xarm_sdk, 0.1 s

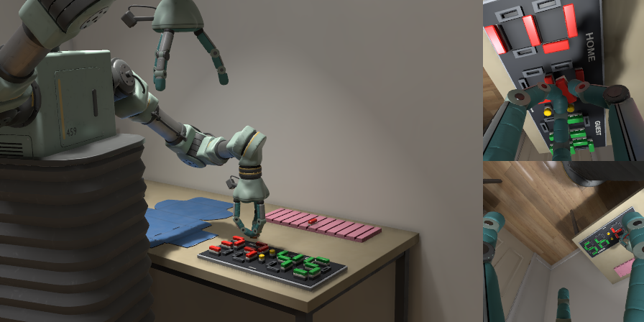R 382 -65 507, 0 0 -100, 0 100 0, 142, tips 0 -82 147, 71 41 147, -71 41 147. L 372 334 73, 0 0 -100, 4 100 0, 5, tips 0 14 145, 4 -7 143, -5 -7 143. Base. Camera 898 -1109 590, -35 91 -21, 94 35 -3
right.set_servo_cartesian([382.4, -65.3, 506.5, -179.9, -0.1, -180.0])
right.set_gripper_position(850)
right.move_thumb(0.0, -81.8, 146.7)
right.move_index(70.7, 40.8, 146.7)
right.move_middle(-70.7, 40.8, 146.7)
left.set_servo_cartesian([372.3, 333.9, 73.3, 179.9, 0.2, 177.6])
left.set_gripper_position(30)
left.move_thumb(0.0, 14.0, 145.0)
left.move_index(4.5, -7.3, 143.4)
left.move_middle(-4.9, -7.4, 142.6)
base.move(0.0, 0.0, 0.0)

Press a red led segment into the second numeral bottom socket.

right.set_servo_cartesian([382.6, -65.3, 506.4, -180.0, -0.1, -180.0])
left.set_servo_cartesian([358.7, 271.3, 68.2, 180.0, 0.2, 162.1])
left.set_gripper_position(259)
left.move_thumb(0.0, -21.8, 118.1)
left.move_index(-30.0, 17.5, 101.6)
left.move_middle(27.8, 16.4, 104.6)
base.move(0.2, 0.0, 0.0)
